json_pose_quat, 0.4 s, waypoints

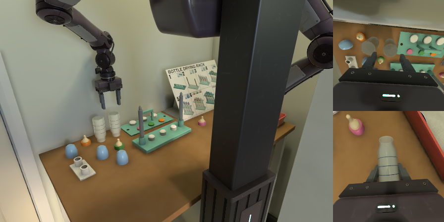R 241 -341 20, 48 -12 -87, -23 -97 0, 51. L 523 157 168, 0 0 -100, 17 -99 0, 67. Base. Camera -421 395 556, 79 -45 -41, -50 -87 -1
{"right": {"position": [0.241, -0.341, 0.020], "rotation": [0.031, 0.960, -0.110, 0.255], "gripper": 0.051}, "left": {"position": [0.523, 0.157, 0.168], "rotation": [0.001, -0.996, -0.086, 0.002], "gripper": 0.067}, "base": [0.000, 0.000, 0.000]}

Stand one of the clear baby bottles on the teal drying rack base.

{"right": {"position": [0.249, -0.328, 0.081], "rotation": [0.015, 0.956, -0.154, 0.248], "gripper": 0.042}, "left": {"position": [0.523, 0.157, 0.167]}}
